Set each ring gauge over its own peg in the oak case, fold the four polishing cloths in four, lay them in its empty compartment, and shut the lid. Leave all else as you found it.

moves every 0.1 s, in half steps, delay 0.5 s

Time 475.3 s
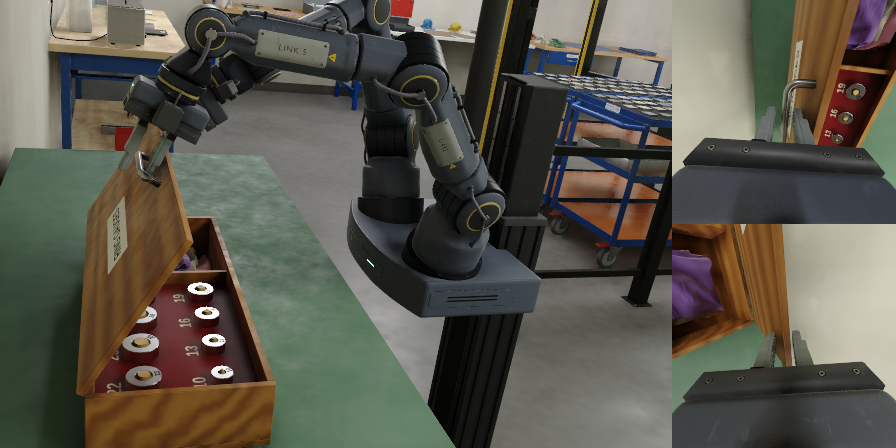C521 R427586551422558476445418483023e519528624 L436587491460591488587542527024e536541516

L501498503500500500497
hold
hold
hold
hold
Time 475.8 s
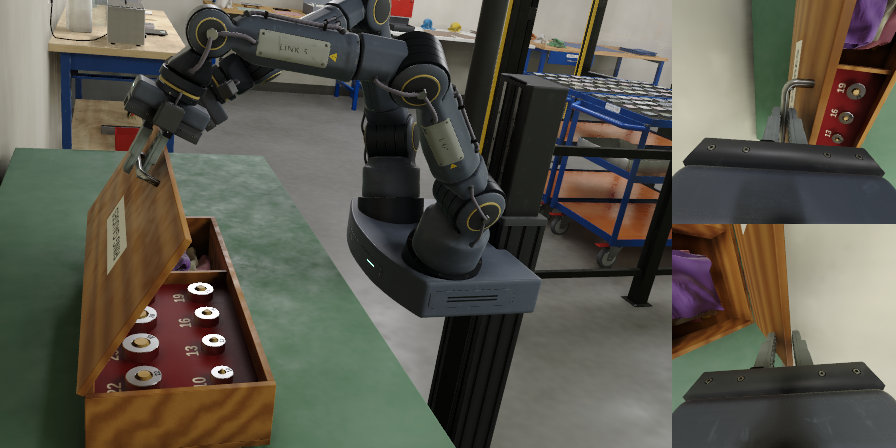C521 R427586551422558476445418483023e519528624 L437587490460591487587542526010e536541516

R511492505
R519486508
R528480509
R534474514
R538474516
R539478522501500498500
R537486528502500497500
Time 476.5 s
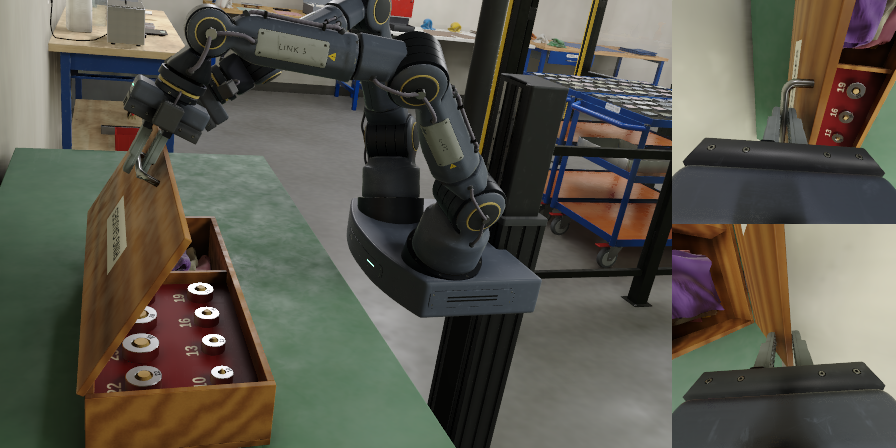C521 R427586552422558476445418483023e520528625 L437587490460591487587542526010e536541516

R535492531502500494500
R530502535503500492500 L502498504
R526508537504500491500 L507500505
R526512544502500489500 L510502507
R528516551503500488500 L513502506
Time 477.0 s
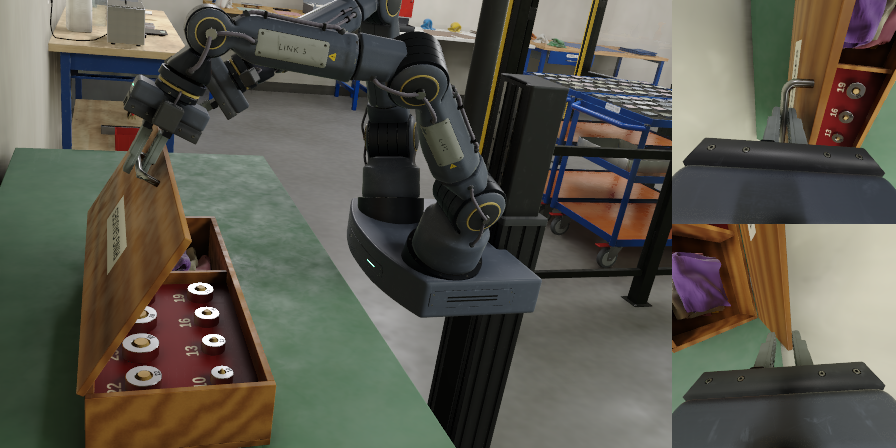C521 R436580555422558476445419483023e525524631 L437587490460591487587542526010e536541516

R532518553503500488500 L513502506501498503500
R532518556505502486500 L514504507
R534518560505500486500 L519506508
R534520560503500485500 L520506509501500503500
R535522563504500483500 L520508509
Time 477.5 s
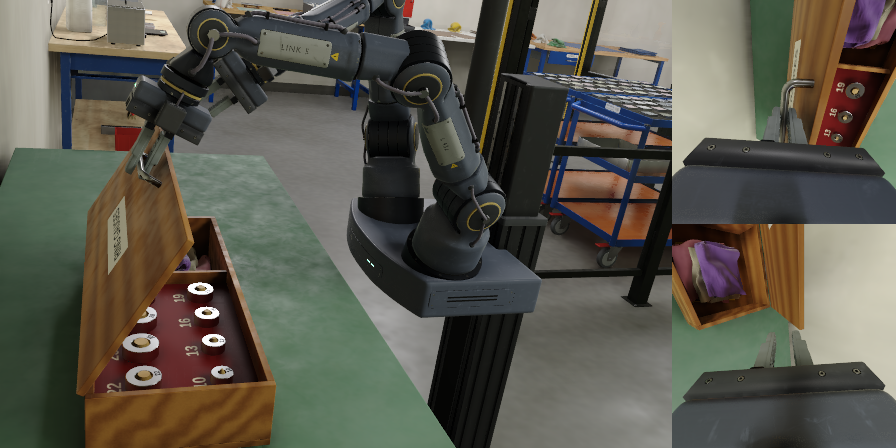C521 R444581563426563477440423481023e528521642 L437587491460591487587542526010e538540516

R538522565506500485500 L523510509501498503500
R536520564506500485500 L525510510
R536520561504500483500 L526512511501498503500
R534520557503500485500 L526514511499500504500
R534518557505502486500 L526516511
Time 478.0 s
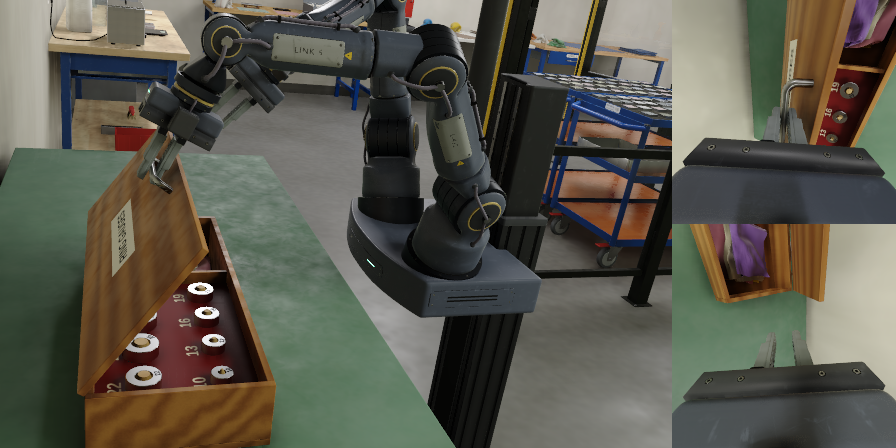C521 R453586580435574480430432478023e530519655 L442589492458590487586544526010e543537516

R532518553505502486500 L526516511501498503500
R528516548503500488500 L526518511501498503500
R526514544504500491500 L526520511501500503500
R523514540504500491500 L526520511499500504500
R521512534503500492500 L526522511
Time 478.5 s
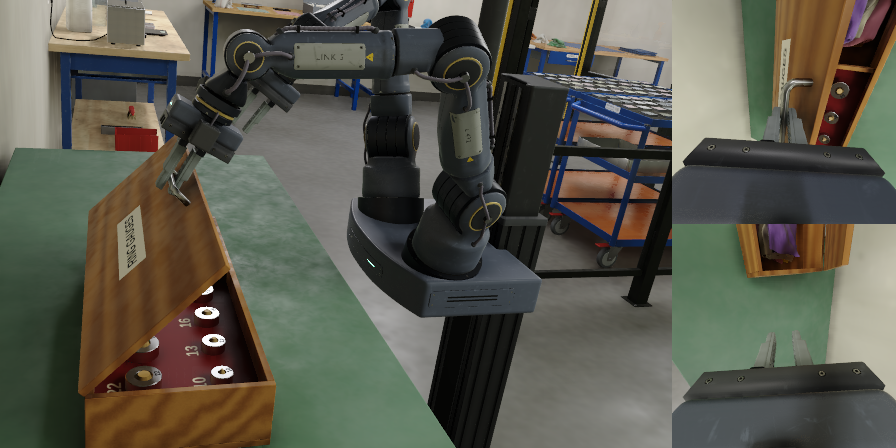C521 R461592595446582483421443475023e534520670 L448593494456589486585547526010e551533516

R517508528502500494500 L525524510501498503500
R513506521502500494500 L523524509499498504500
R508502513 L522524510
R503500507 L522526510501500503500
L520526509501500503500
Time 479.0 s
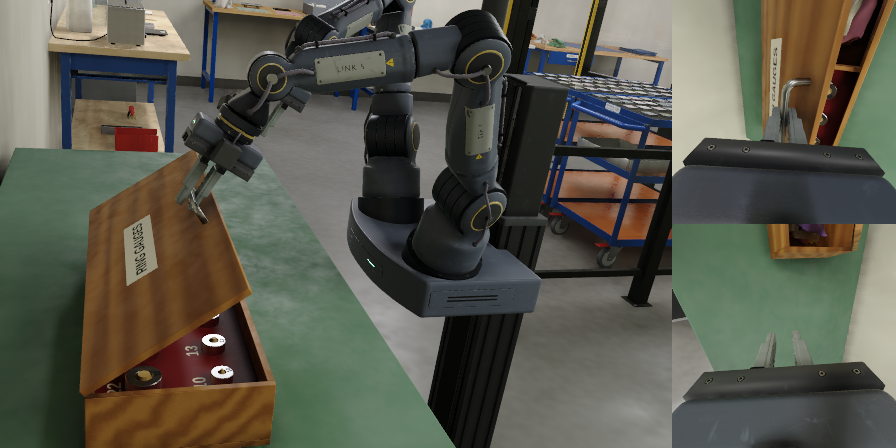C521 R470597609456589487415454474023e537522679 L455600496453587485583550525010e558530518

L519526508501500503500
L517524507499500504500
L514524507
L513522506501500503500
L513522506
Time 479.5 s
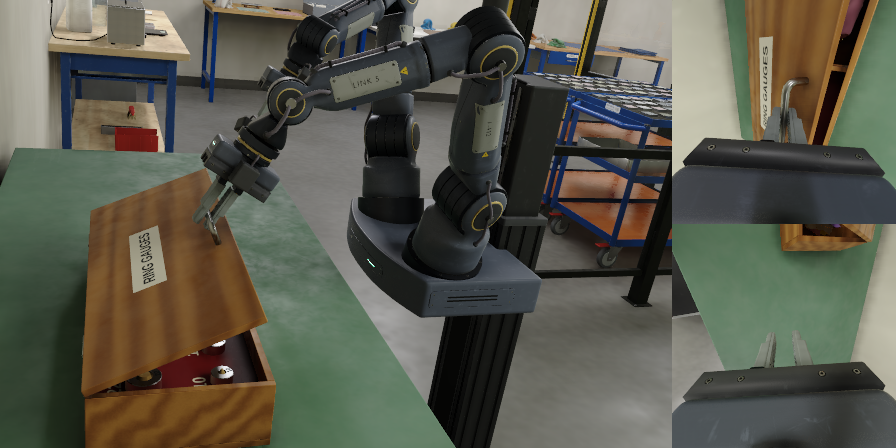C521 R472599614460591488413458473023e539523683 L462608498450585484582552525010e563529519

L511522505499498502500
L509518504499498502500
L508516506501500503500
L508516506
L507512505
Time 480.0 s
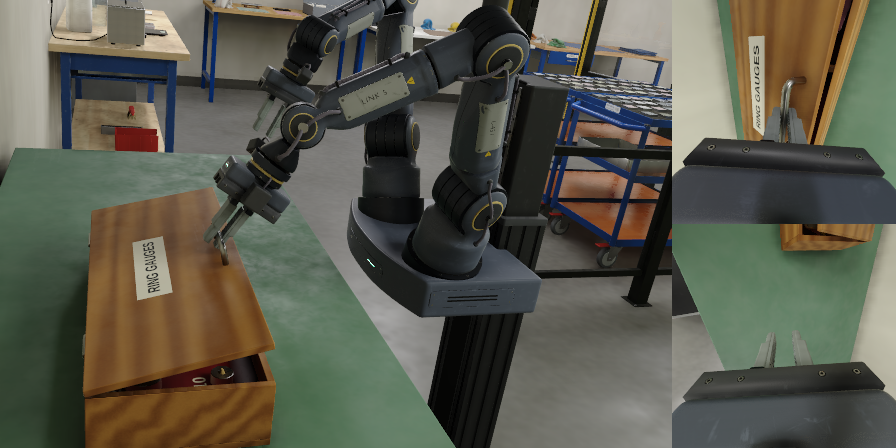C521 R472599614460591488413458473023e539523683 L465615499448584484580555524010e564528519

L507510505
L505508503501500503500
L505504503
L503502502
hold
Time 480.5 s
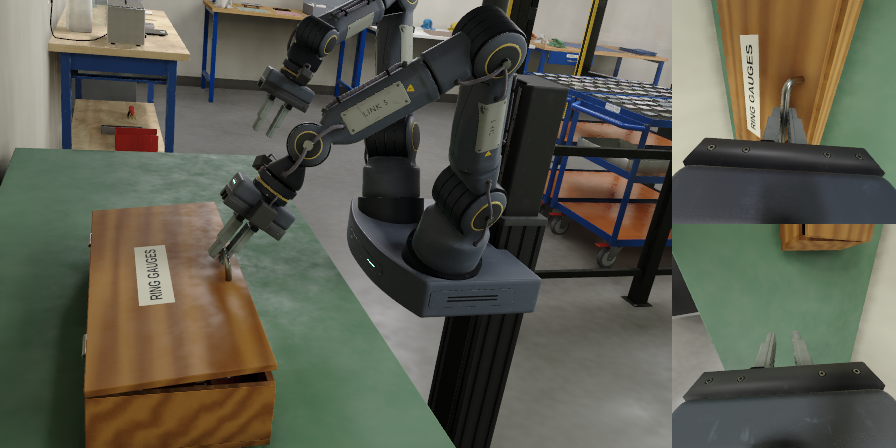C521 R472599614460591488413458473023e539523683 L468622500446582483579557524010e563528519

hold
hold
hold
L503498502
L503500502
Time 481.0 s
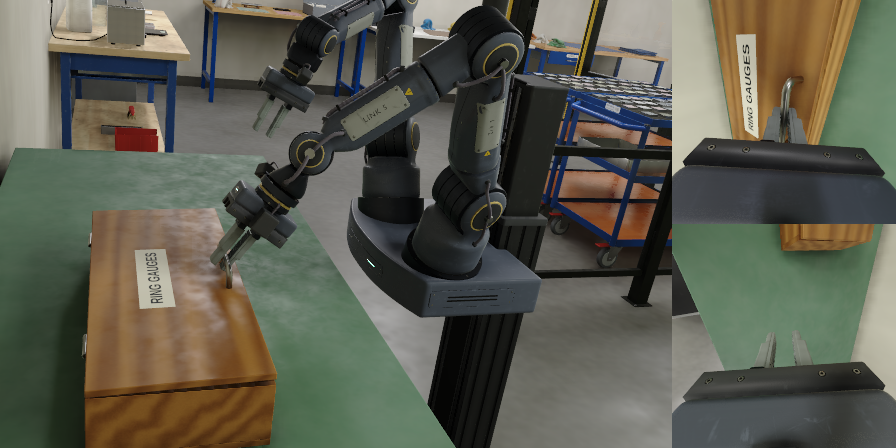C521 R472599614460591488413458473023e539523683 L468625500445582483578558524010e562529519

L502502504
L501502503
L501500503
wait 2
L501498503500500500512
hold
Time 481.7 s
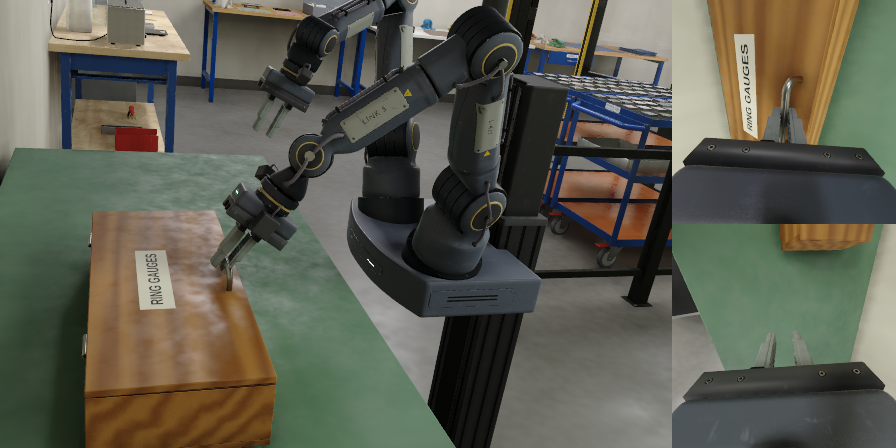C521 R472599614460591488413458473023e539523683 L468626500445582483578557524010e561529519

hold
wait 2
L503498499
L504494501
L509488504
L515480506
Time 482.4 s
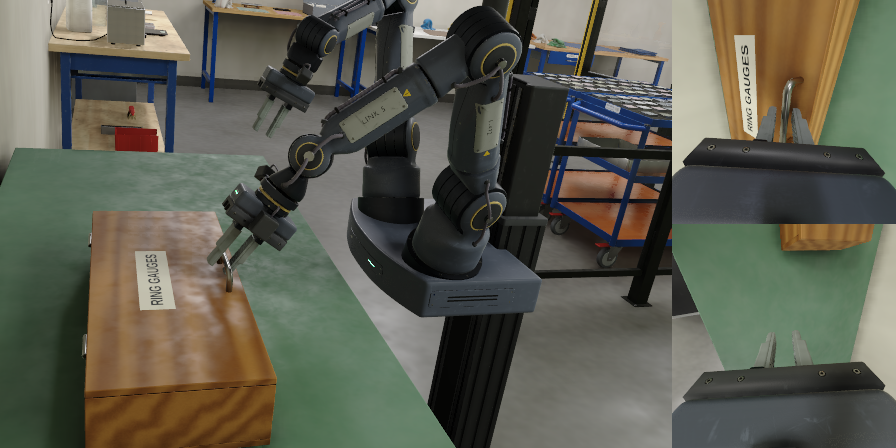C521 R472599614460591488413458473023e539523683 L468626501445582483578558524022e561529519

L520472506
L523470506
L525468510
L529468510501500498503
L531468511501500496500
L534474511502500494506
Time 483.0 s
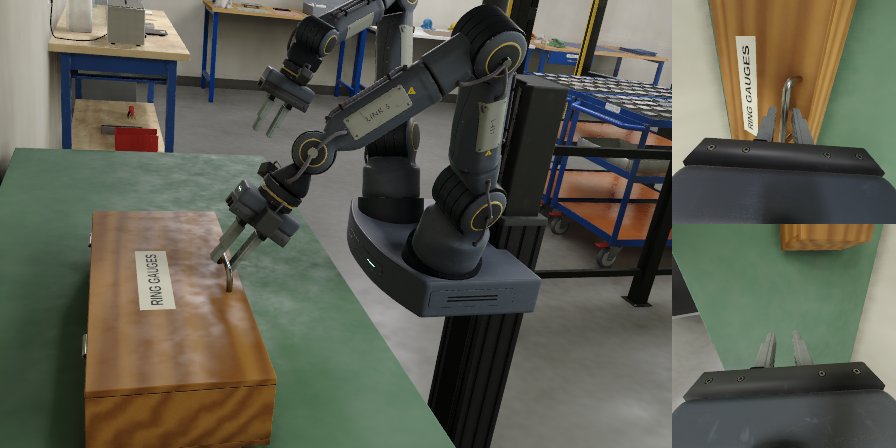C521 R472599614460591488413458473023e539523683 L470624501445582483578557524022e564528520

L534478514502500494500
L536480515503500492504
L539478517504500491500
L545476516504500491504
L545476516502500489500
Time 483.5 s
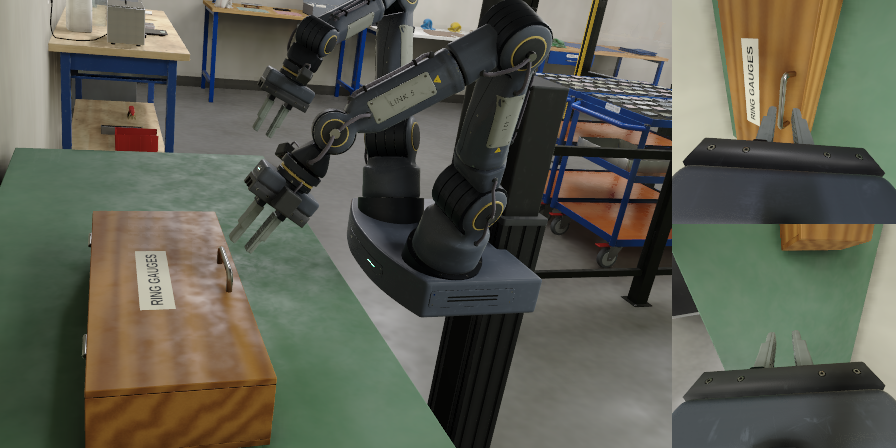C521 R472599614460591488413458473023e539523683 L477615503446583483579556524024e574525524

L546476517502500489505
L548476518502500489500
L546476517502500489503
L542476517504500491500
L540478515503500492504
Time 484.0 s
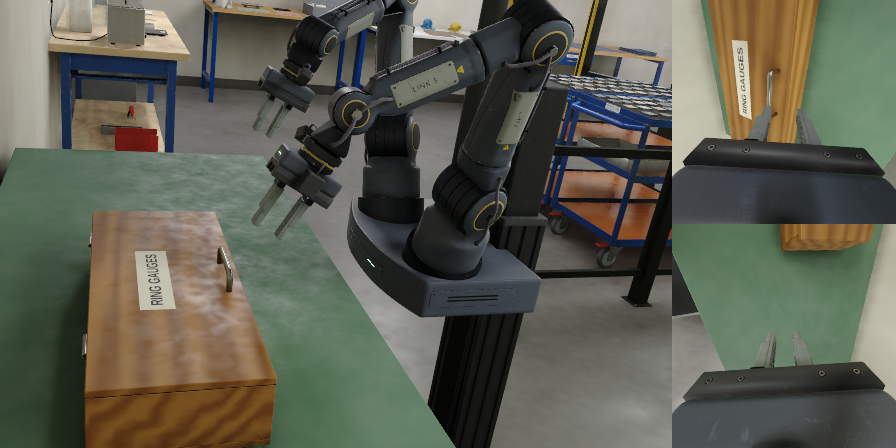C521 R472599614460591488413458473023e539523683 L487610507453587486583550525036e583523529

L537480513503500492500
L533482513503500492500
L526486511502500494500
L519490508501500496500
L514492505
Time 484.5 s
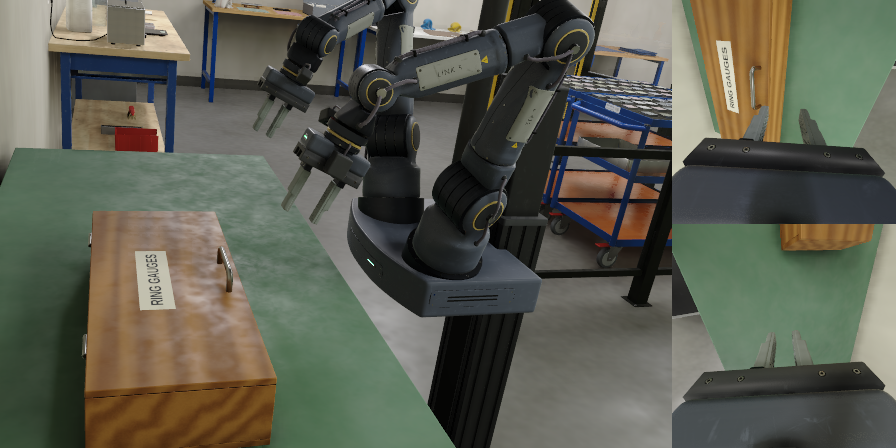C521 R472599614460591488413458473023e539523683 L499603512461591488587541527044e594522536

L508496503501500498503
hold
hold
hold
hold
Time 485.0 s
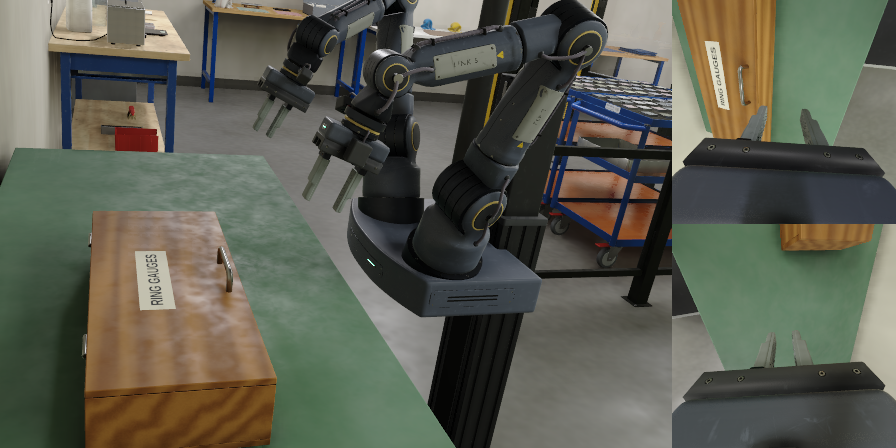C521 R472599614460591488413458473023e539523683 L507599515466593489589536527048e600523540

hold
hold
hold
hold
hold
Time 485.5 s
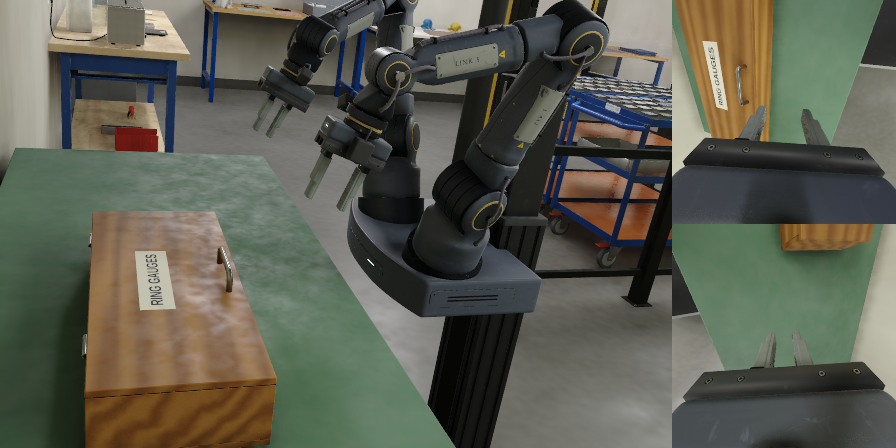C521 R472599614460591488413458473023e539523683 L508599515467594490590534527051e600523540

hold
hold
hold
hold
hold
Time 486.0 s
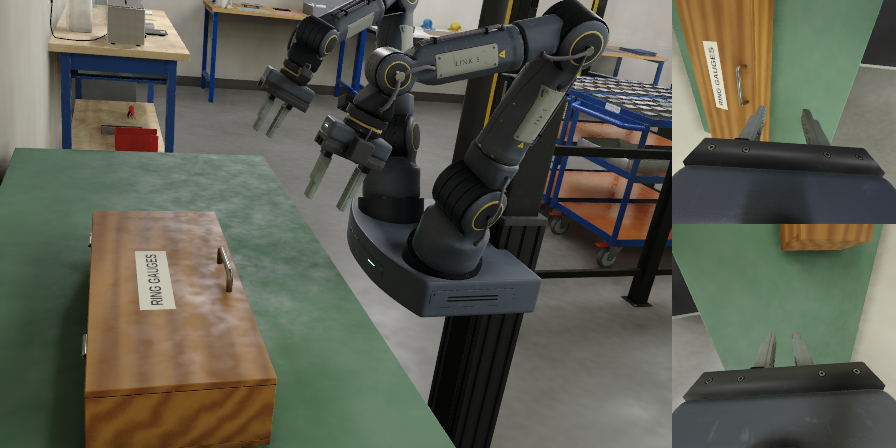C521 R472599614460591488413458473023e539523683 L508599515467594490590534527051e600523540

done
